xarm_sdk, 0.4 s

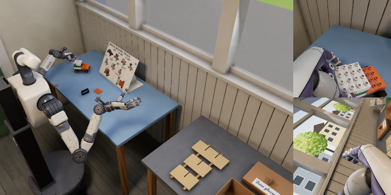R 480 -470 367, 93 -1 36, -2 -100 1, 96, tips 15 -12 123, 21 106 124, 4 106 125, -13 107 122, -28 104 102. L 610 512 90, 40 -45 -80, -74 -67 0, 39, tips 16 -10 125, 15 -83 125, 6 -45 63, -10 -43 56, -22 -42 51. Base. Camera -289 -1476 1410, 51 57 -65, 74 -67 -2
right.set_servo_cartesian([479.9, -470.5, 366.7, 1.3, -68.7, 177.7])
right.set_gripper_position(850)
right.move_thumb(14.9, -12.0, 123.1)
right.move_index(21.1, 105.7, 124.2)
right.move_middle(3.9, 106.3, 125.3)
right.move_ring(-12.5, 106.7, 121.6)
right.move_little(-28.1, 104.4, 102.2)
left.set_servo_cartesian([610.3, 512.3, 89.9, 179.7, -36.8, -47.8])
left.set_gripper_position(346)
left.move_thumb(15.5, -9.7, 124.6)
left.move_index(15.3, -82.8, 125.4)
left.move_middle(6.2, -44.6, 62.6)
left.move_ring(-9.8, -43.2, 55.9)
left.move_little(-21.9, -42.0, 50.7)
base.move(0.0, 0.0, 0.0)

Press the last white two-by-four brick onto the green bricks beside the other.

right.set_servo_cartesian([480.4, -470.2, 366.4, 1.4, -68.8, 177.7])
left.set_servo_cartesian([610.0, 512.2, 77.5, 179.6, -36.8, -47.8])
left.set_gripper_position(204)
left.move_thumb(16.6, -48.0, 115.5)
left.move_index(19.4, -45.5, 115.4)
left.move_middle(6.2, -44.6, 63.6)
left.move_ring(-10.8, -43.1, 55.6)
left.move_little(-21.3, -41.6, 51.0)
base.move(0.0, -0.1, 0.0)
